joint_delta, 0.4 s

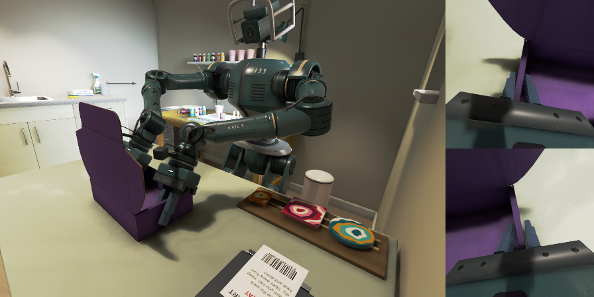R joints 89 15 -113 73 56 -59 -106, 637 -86 29, 59 -10 -80, 0 -99 12, 22. L joints 77 26 -94 77 46 -65 -118, 640 145 29, 58 10 -81, 0 -99 -13, 17. Torso joints 405. Base. Camera 864 506 342, -73 -60 -32, -65 76 4

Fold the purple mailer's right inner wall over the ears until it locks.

R477479483467468512527495 L485497487497456522528499 T498 B500500500
